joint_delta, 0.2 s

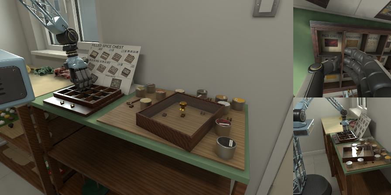R joints -72 59 -36 102 38 38 93, 540 430 49, 4 -15 -99, 22 -96 16, 0, tips 0 -11 174, 30 11 177, 0 11 177, -30 10 178. Torso joints 577. Base. Camera 94 -457 381, 69 60 -40, 66 -76 0

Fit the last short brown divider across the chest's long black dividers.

R501502501499501499500500t500523488i500487495m500487495r500487494
